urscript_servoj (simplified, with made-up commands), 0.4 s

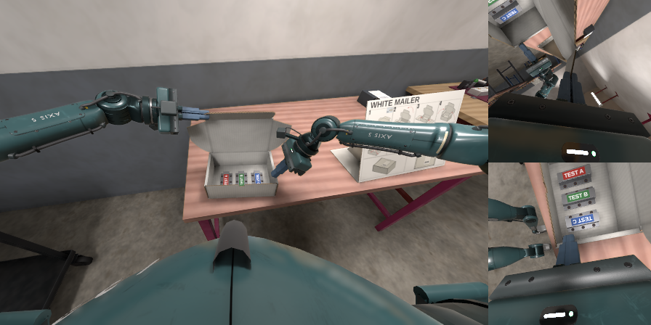R joints 85 51 -101 103 -75 53 -46, 449 -128 95, 1 51 -86, 100 0 1, 0. L joints 86 54 -92 97 -27 32 62, 534 88 271, 28 -92 -28, 71 0 70, 1. Torso joints 394. Base. Head -3 47. Camera 107 -4 522, 68 -4 -73, -5 -100 0
right: servoj([1.4859, 0.8843, -1.7675, 1.8021, -1.3032, 0.9174, -0.8039])
right: rq_move(255)
left: servoj([1.5019, 0.9476, -1.6049, 1.6997, -0.4727, 0.5513, 1.0761])
left: rq_move(252)
set_torso([0.394])
set_base([0.000, 0.000, 0.0000])
set_head([-0.0517, 0.8219])

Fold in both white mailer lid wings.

right: servoj([1.4829, 0.8806, -1.7717, 1.7972, -1.3058, 0.9192, -0.8032])
left: servoj([0.9033, 0.9565, -1.1105, 1.8037, -0.4503, 0.4005, 0.1645])
left: rq_move(255)
set_base([0.000, 0.000, 0.0001])
set_head([-0.0503, 0.8218])
